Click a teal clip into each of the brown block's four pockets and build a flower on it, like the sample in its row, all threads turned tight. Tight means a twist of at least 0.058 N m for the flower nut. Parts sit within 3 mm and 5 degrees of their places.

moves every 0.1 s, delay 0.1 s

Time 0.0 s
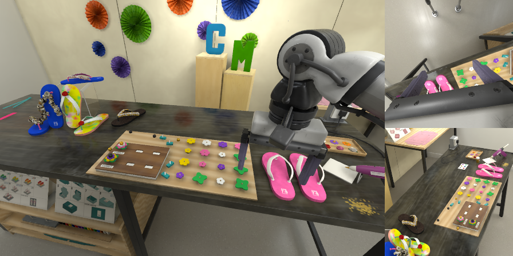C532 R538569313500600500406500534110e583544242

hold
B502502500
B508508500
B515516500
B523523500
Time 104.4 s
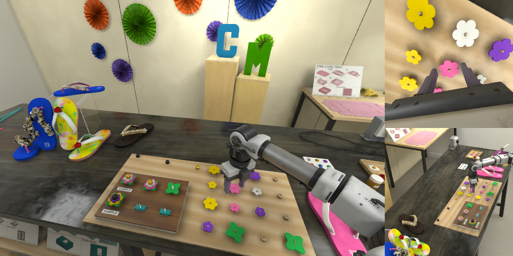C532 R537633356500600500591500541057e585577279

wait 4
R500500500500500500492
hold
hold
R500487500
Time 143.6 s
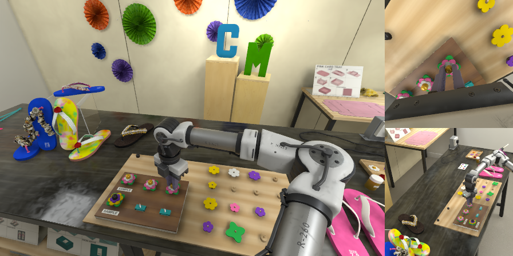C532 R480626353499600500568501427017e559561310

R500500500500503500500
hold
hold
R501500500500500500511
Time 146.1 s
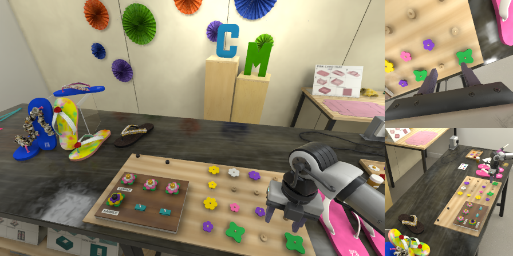C532 R563620312499600500593501464057e591576225

R516521492
R505517498500499500500
R501510500
hold
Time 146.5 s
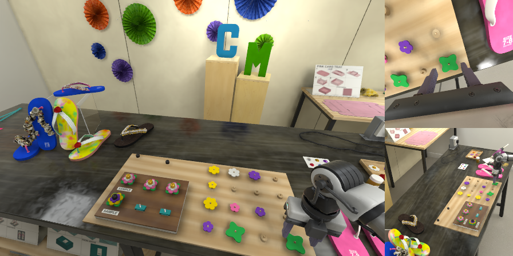C532 R569627308500600500595500468057e590580221

R500501500
hold
hold
R500506501
R500513501
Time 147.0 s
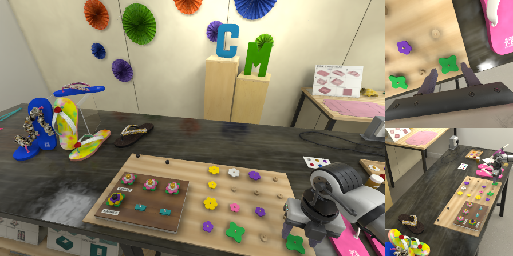C532 R569628308500600500595500467057e590580221

R500516501
R500513500
R500507500
hold
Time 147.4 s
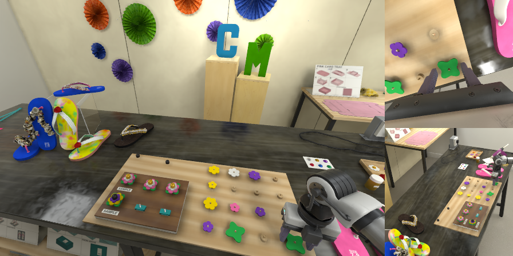C532 R569634309500600500595500467057e590583221

R500501500
R500501500500501500481
R500500500
hold
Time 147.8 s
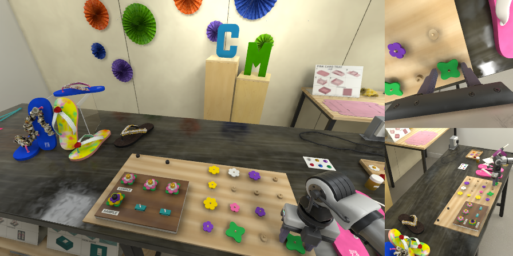C532 R570634309500600500594500467057e590583221

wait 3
R500500500500500500492
hold
hold
R500487500
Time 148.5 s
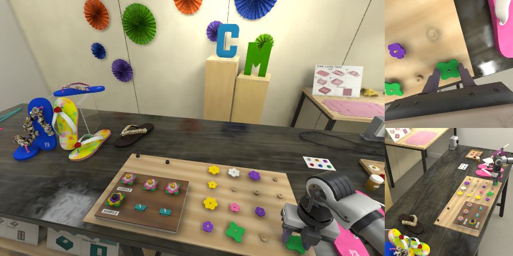C532 R570634309500600500594500467044e590583221

R497473501e500489505
R483464504500499500500
R466465507499498500500
R451476511499497500500
